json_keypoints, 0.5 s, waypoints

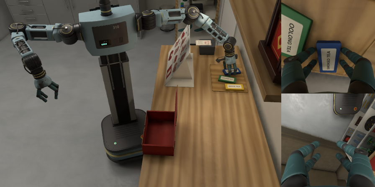R 332 -392 203, 9 8 -99, 0 100 8, 41, tips 18 -28 131, 19 29 131, -19 29 131, -19 -28 131. L 220 759 22, 3 17 -98, -99 14 0, 64, tips 19 40 131, 19 -40 131, -19 -39 131, -19 39 131. Base. Camera 1394 -68 1033, -74 12 -66, 23 97 -8
{"right": {"points": [320.8, -402.3, 322.6, 331.5, -422.6, 200.9, 331.5, -361.8, 206.1], "thumb": [18.5, -28.3, 130.8], "index": [18.6, 28.9, 130.6], "middle": [-18.6, 28.6, 130.9], "ring": [-18.6, -28.4, 131.1]}, "left": {"points": [216.5, 738.8, 140.4, 178.4, 765.4, 22.2, 261.1, 753.4, 22.4], "thumb": [18.5, 39.7, 130.9], "index": [18.6, -40.2, 130.8], "middle": [-18.6, -38.8, 130.8], "ring": [-18.6, 39.2, 131.0]}, "base": [0.0, 0.0, 0.000]}

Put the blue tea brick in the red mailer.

{"right": {"points": [320.6, -402.6, 322.5, 331.4, -422.6, 200.9, 331.3, -362.1, 206.1], "thumb": [18.5, -28.0, 131.0], "middle": [-18.6, 28.8, 130.8], "ring": [-18.6, -28.5, 131.2]}, "left": {"points": [216.2, 738.6, 140.5, 191.9, 763.2, 22.3, 247.0, 755.3, 22.4], "thumb": [18.5, 25.7, 129.6], "index": [18.6, -21.6, 128.4], "middle": [-18.6, -20.1, 128.6], "ring": [-18.6, 20.4, 128.7]}, "base": [0.0, 0.1, 0.000]}
